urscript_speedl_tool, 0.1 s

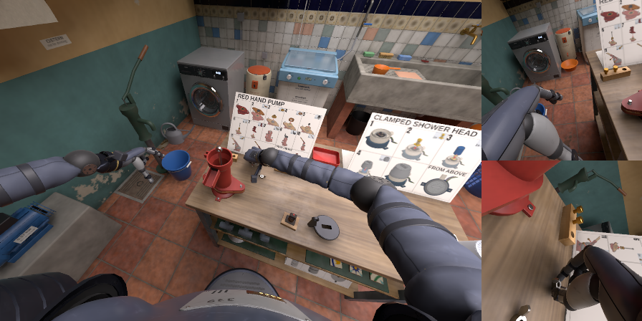R 68 633 512, 24 91 34, -81 0 59, 4, tips 15 33 125, 15 61 126, 6 43 75, -10 40 66, -21 39 59. L -334 501 388, 38 92 6, -4 8 -100, 96, tips 16 12 123, 24 -105 125, 7 -107 125, -10 -40 66, -22 -39 60. Base. Head 5 50. Camera 648, 0 76 64, 100 0 0

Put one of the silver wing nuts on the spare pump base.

speedl(in_tool([0.000, 0.000, 0.000, 0.00, 0.00, 0.00]), a=5) # right
rq_move(254) # right
set_thumb([0.005, 0.044, -0.015]) # right
set_index([0.006, -0.032, -0.012]) # right
set_middle([0.000, 0.000, 0.000]) # right
set_ring([0.000, 0.000, -0.010]) # right
set_little([0.005, -0.004, -0.011]) # right
speedl(in_tool([0.000, 0.000, 0.000, 0.00, 0.00, 0.00]), a=5) # left
rq_move(1) # left
set_thumb([0.000, 0.000, 0.000]) # left
set_index([0.000, 0.000, 0.000]) # left
set_middle([0.000, 0.000, 0.000]) # left
set_ring([0.000, 0.000, 0.000]) # left
set_little([0.000, 0.000, 0.000]) # left
set_base([0.000, 0.000, 0.00])
set_head([0.00, 0.00])
